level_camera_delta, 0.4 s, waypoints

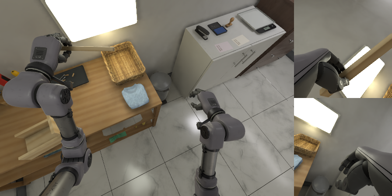R 227 585 250, -19 90 38, -6 -40 92, 23, tips 15 28 124, 22 66 125, 5 66 125, -11 40 66, -27 38 60. L -294 360 362, -4 68 74, -9 73 -68, 8, tips 15 -36 124, 22 -59 126, 5 -59 125, -12 -58 121, -30 -58 109. Base. Head 0 66. Camera 1608, 0 91 41, 100 0 0

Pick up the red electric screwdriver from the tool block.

R500500501500500500501t500500500i500499500m500500500r500500500l500500500 L500499500500500500492t506457475i497530484m500511495r500505498l496502500 B519498558
